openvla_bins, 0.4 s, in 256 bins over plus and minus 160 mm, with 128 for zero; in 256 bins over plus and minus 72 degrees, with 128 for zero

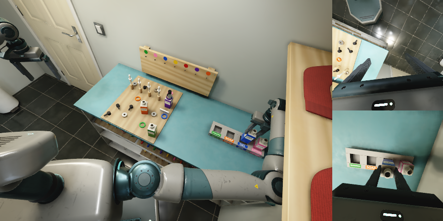R 495 134 858, -4 57 82, 89 40 -23, 45. L -657 -180 803, -4 57 82, -99 7 -9, 128. Base. Camera 894, 4 -56 -82

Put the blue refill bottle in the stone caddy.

128 129 128 128 128 128 78 128 128 128 128 128 128 255 128 128 128
